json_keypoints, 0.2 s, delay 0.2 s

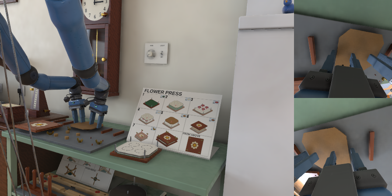R 599 74 786, 1 21 -98, -3 -98 -21, 47. L 603 199 786, -1 -21 -98, -3 -98 21, 47. Base. Camera -422 -801 1105, 87 47 -12, 48 -88 5
{"right": {"points": [598.2, 49.1, 903.3, 600.3, 106.8, 793.0, 598.2, 41.8, 779.0]}, "left": {"points": [603.9, 224.3, 903.8, 601.7, 166.9, 793.3, 603.9, 232.0, 779.5]}, "base": [0.0, 0.0, 0.000]}

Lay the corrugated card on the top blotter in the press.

{"right": {"points": [598.5, 57.5, 907.0, 600.8, 115.1, 796.7, 598.7, 50.1, 782.7]}, "left": {"points": [603.4, 216.2, 906.9, 601.4, 158.9, 796.4, 603.5, 223.9, 782.6]}, "base": [0.0, -0.1, -0.001]}
